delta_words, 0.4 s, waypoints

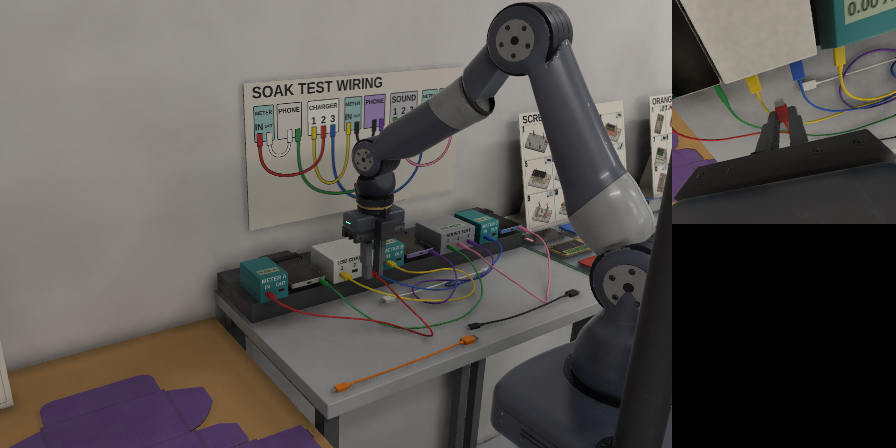R 74 507 1096, 0 100 0, 84 0 54, 15. Base. Camera 591, 0 35 94, 100 -1 0

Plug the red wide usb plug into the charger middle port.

R left 12 down 17 away 25 tipaway 0 close 15 B500500500
